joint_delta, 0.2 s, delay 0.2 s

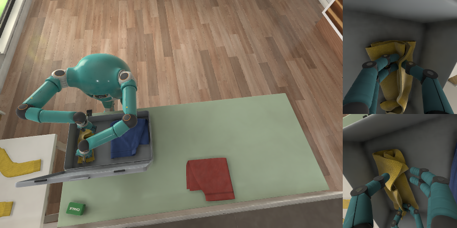R joints 133 46 -85 111 106 -93 4, 413 -44 93, 0 -20 -98, 2 98 -20, 43, tips 0 -31 146, 12 30 147, -12 30 146. L joints 122 43 -85 81 -75 59 -19, 587 -53 50, 8 -41 -91, 15 -90 42, 0, tips 0 8 143, 12 -10 146, -12 -9 145. Torso joints 340. Base. Camera 804 560 1269, -42 -1 -91, -3 100 0

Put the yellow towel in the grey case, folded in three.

R490518488466516508598501t500500500i500500500m500500500 L498500500500500499499500t500478487i500519491m500517492 T501 B500500500
